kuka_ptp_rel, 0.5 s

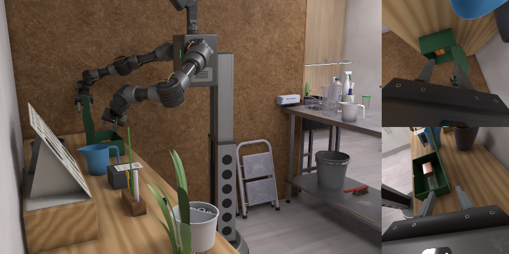R joints 77 19 -122 17 -36 82 31, 675 -259 207, -5 80 -60, 100 7 0, 50. L joints 49 53 -64 104 -44 3 22, 525 198 201, 25 -73 -64, 91 -5 42, 51. Torso joints 934. Base. Camera 500 2040 624, -20 -95 -23, -98 21 -2

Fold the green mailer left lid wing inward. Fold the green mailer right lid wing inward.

L: PTP_REL {A1 -0.26, A2 -3.68, A3 3.61, A4 -8.18, A5 -0.37, A6 5.10, A7 14.99}
